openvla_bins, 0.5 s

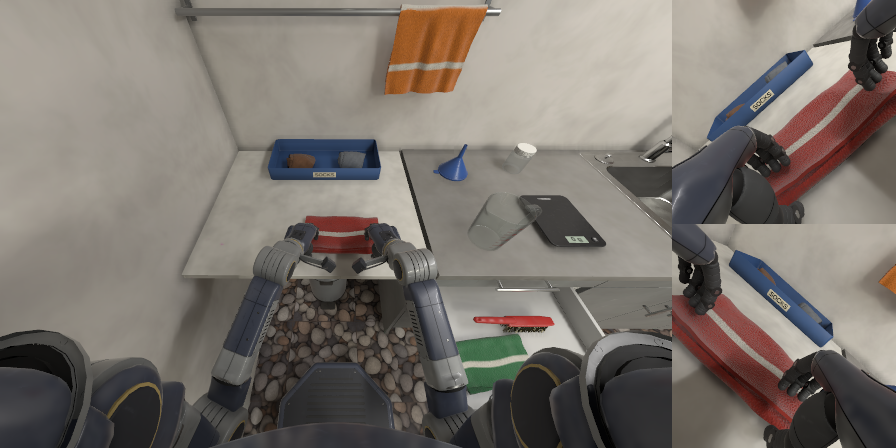R 108 68 679, -6 40 91, -18 -90 39, 44, tips 15 18 124, 21 76 125, 4 77 125, -12 77 122, -28 79 109. L -74 67 681, 6 40 91, -18 90 -39, 44, tips 15 -18 124, 21 -76 125, 4 -77 125, -12 -77 121, -28 -79 109. Base. Head 0 52. Camera 883, 0 -62 -79

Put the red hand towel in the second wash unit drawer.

128 131 133 115 130 126 116 128 128 128 128 128 128 128 128 128 128 128 128 128 128 128 128 131 133 115 126 130 117 128 128 128 128 128 128 128 128 128 128 128 128 128 128 128 128 128 128 128 128
